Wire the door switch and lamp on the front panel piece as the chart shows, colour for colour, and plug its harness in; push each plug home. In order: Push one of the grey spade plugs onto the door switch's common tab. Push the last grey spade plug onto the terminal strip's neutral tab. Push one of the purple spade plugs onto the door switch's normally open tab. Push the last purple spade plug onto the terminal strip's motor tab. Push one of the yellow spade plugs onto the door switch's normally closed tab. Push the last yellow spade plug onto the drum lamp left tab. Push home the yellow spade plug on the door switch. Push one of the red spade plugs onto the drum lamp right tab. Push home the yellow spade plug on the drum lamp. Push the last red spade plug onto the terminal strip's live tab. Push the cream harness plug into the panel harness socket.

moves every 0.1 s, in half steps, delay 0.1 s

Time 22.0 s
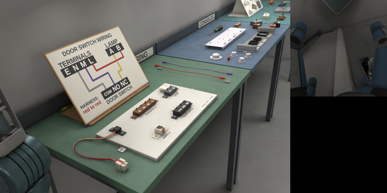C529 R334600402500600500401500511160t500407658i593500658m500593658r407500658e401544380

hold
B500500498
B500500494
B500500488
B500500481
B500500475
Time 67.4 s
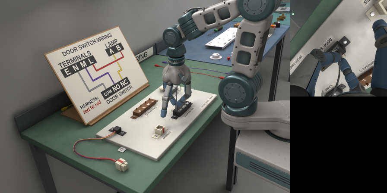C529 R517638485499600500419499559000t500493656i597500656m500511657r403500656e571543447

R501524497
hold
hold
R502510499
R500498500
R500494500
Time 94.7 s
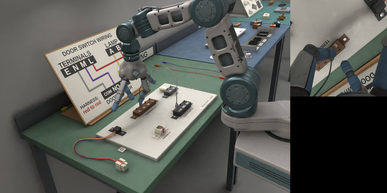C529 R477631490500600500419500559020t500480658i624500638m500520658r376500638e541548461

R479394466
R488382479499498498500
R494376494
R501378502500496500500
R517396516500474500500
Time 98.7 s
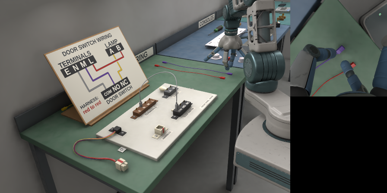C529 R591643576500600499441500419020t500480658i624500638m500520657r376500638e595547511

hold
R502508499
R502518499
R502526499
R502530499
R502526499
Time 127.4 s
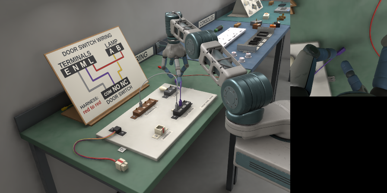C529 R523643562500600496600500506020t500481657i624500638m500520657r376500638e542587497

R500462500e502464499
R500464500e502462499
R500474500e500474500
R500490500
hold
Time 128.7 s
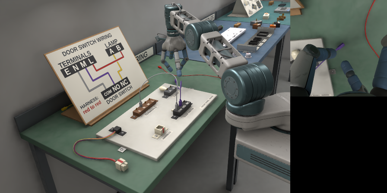C529 R523635563501600496600500506020t500481657i624500638m500520657r376500638e542578498

R493490519498502497500
R494488520498502497500
R494488520498504497500
R496486521498504497500e507466526
R501486521498504497500e514460527
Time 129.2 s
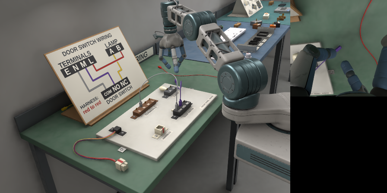C529 R521633567503600494600497504020t500481657i624500638m500520657r376500638e541570504

R507486519498504497500e518458526
R512486516499504498500e524460525
R516488511498504497500e528460523
R518502503495502496500e532466525
R517518497494502494500e532472525
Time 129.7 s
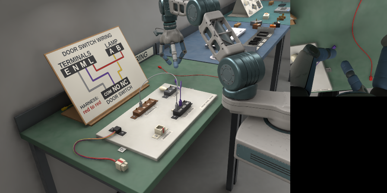C529 R523629572507599492600493500020t500481657i624500638m500520657r376500638e546559511

R510524497e528480523
R497524502503496501500e526484519
R489524502505494504500e527486514
R489522497505494504500e531488512
R491520494506496506500e533486508
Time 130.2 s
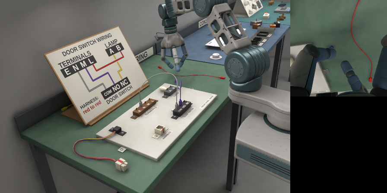C529 R525635572509599492600491501020t500481657i624500638m500520657r376500638e553554516

R494520487504496507500e534488505
R496518481502496508500e533488504
R498516478501496506500e532490502
R499514479501496506500e531492500
R501514478500498507500e528494500
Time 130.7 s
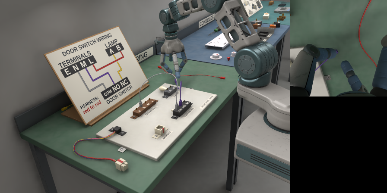C529 R523641568505600496600495505020t500481657i624500638m500520657r376500638e562550518

R501510478e525494499
R501508483500500504500e520494498
R502506487499498503500e513496499
R501504490e509498499
hold
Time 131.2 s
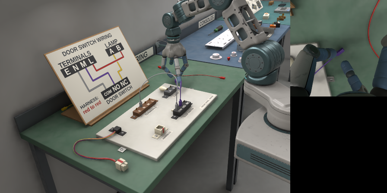C529 R523643563501600496600499506020t500481657i624500638m500520657r376500638e567549517

hold
hold
R501508502
R501518502499500503500
R500528500
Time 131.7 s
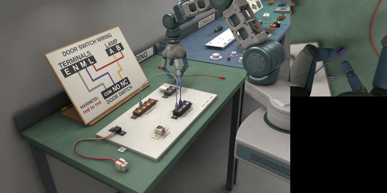C529 R523645562500600495600500507020t500481657i624500638m500520657r376500638e567549518

R503532501
R500526500
R500516500
R500508500
hold
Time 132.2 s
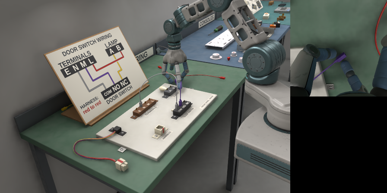C529 R523651562500600495600501506020t500481657i624500638m500520657r376500638e566551519

hold
Rt500505500m500496500
hold
hold
Rt500505500m500496500
hold
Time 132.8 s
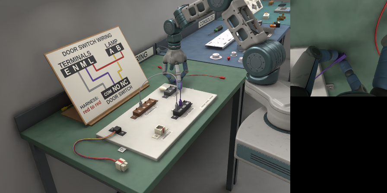C529 R523651563499600496600501507012t500485657i624500638m500516657r376500638e566551519

Rt500504500m500496500
Rt500504500m500496500
Rt500501500m500499500
Rt500502499i498500501m500498499r503500502
Rt500502499i498500502m500497499r504500504
Ri497500503
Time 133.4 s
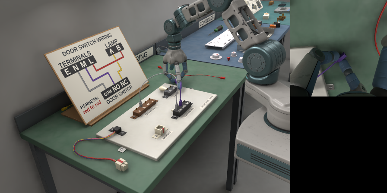C529 R523651563499600496600501507005t500489658i624500638m500514657r376500638e567551519

Ri496500504
Ri497500502r503500502
Ri499500500r500500499
Rr500500499
Rr501500501
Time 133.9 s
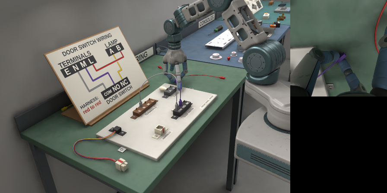C529 R523651563499600496600501506005t500489658i620500642m500513657r381500642e567551519

hold
hold
hold
hold
R502496499
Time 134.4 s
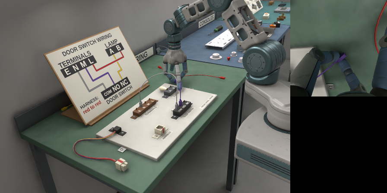C529 R523651563499600496600501506005t500489658i620500642m500513657r382500643e567551519

R502488499
R498472497500496500500
R493462492502492499500
R483458475502478499500
R472458458503462501500
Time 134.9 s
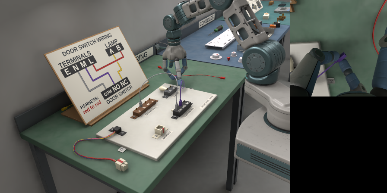C529 R523644561500600496599500511005t500489658i620500642m500514658r382500643e567549517

R465458442504450502500
R460462433504442502500
R457472433503438501500
R458480434503436501500
R458490434500436500500
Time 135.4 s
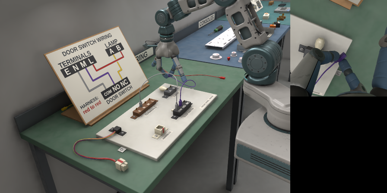C529 R513635545500600500582501558005t500489658i620500642m500514658r382500643e567544507

R461496435500438500500
R460500438500438500500
R460500438500438500500
R460500438499438498500
R460502438497438499500e482508485
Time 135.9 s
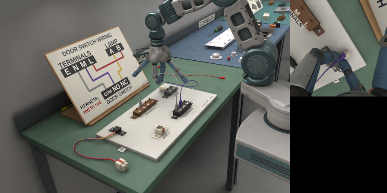C529 R502634528500600500536500593005t500489658i620500642m500514658r382500643e563542500

R461504439498438501500
R467506445498438501500
R470512450500442500500
R473516460500446500500
R480516470500454500500
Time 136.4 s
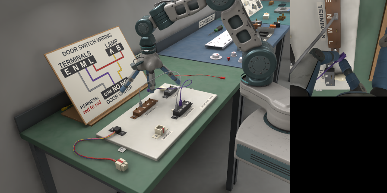C529 R493636513500600499481501598005t500489658i620500642m500514658r382500643e557544495

R485512476500464500500
R490508483500476500500
R494506490500486500500
R497502495500494500500
R499500498
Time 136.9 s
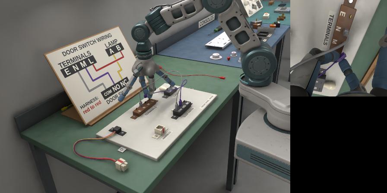C529 R490639509501600500456501590005t500489658i620500642m500514658r382500643e554546493

hold
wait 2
R499508498
R500514496
R500514496
R500510500
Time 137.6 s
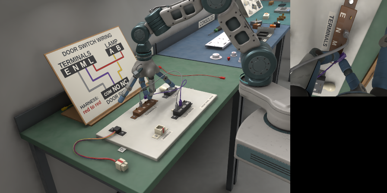C529 R489641508501600500456501590005t500489658i620500642m500514658r382500643e553546493

R501510502
R501510502
R500508500
hold
hold
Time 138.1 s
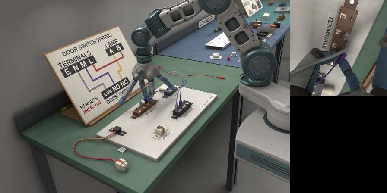C529 R489642508501600500456501590005t500490658i620500642m500513658r382500643e552546493

hold
R501492502500498500500t500503499m500496498r501500501
R501482502500496500500i499500501m500495498r503500502
R499482498503482493500i498500502
R497486495508468486500
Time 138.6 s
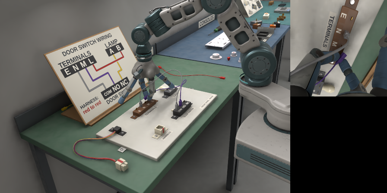C529 R489640508501600500454501589004t500490658i620500642m500513658r384500645e553546493

R496494493513458483500t500504498r503500502
R497500495516454481500i499500501
R499502494516458483500
R497502495513466487500
R501502497509476492500
